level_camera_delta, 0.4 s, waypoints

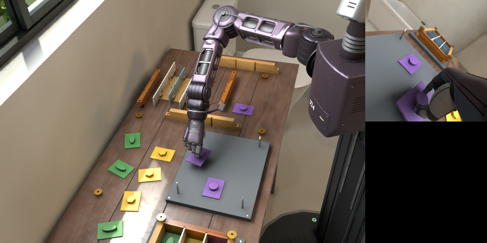R -18 1009 959, -1 100 -1, -23 -1 -97, 14, tips 14 21 104, 12 57 106, 6 38 53, -9 35 47, -18 35 43. Base. Camera 1076, -5 67 74, 100 7 0

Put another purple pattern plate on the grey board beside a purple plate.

R510517484500484500486t501512497i502488497m500500500r500500500l500500500 B500500500
